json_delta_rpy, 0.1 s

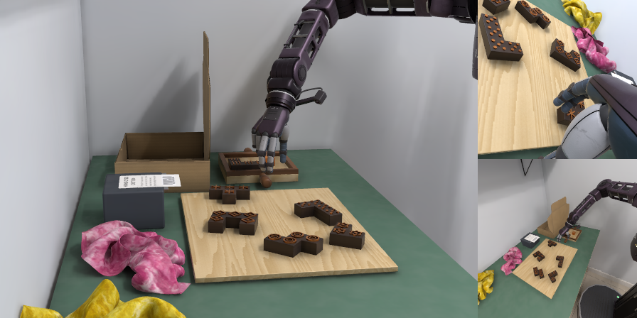R 502 -129 855, -2 1 -100, 58 81 0, 67, tips 13 -1 105, 20 79 106, 6 79 105, -8 34 55, -18 33 50. Base. Camera 762 1139 1224, -14 -95 -27, -99 14 1

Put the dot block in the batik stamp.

{"base": {"forward": 2.4, "left": 24.6, "turn_left": 0.0}}
